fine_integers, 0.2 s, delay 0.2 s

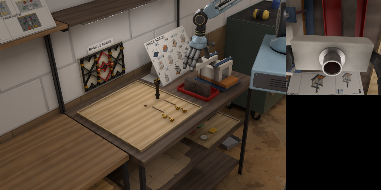R 554 -467 187, 0 0 -100, 39 92 0, 121, tips 0 -75 176, 30 106 171, 0 69 178, -30 95 176. Base. Camera 59 1307 1052, 38 -77 -51, -91 -42 -5
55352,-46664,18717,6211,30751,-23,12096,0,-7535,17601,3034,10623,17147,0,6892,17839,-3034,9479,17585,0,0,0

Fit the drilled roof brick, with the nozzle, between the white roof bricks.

51198,-55623,21379,6556,30671,-1,10597,0,-4411,17728,3034,10848,17039,0,2077,17445,-3034,9556,17517,-1,-3,-1
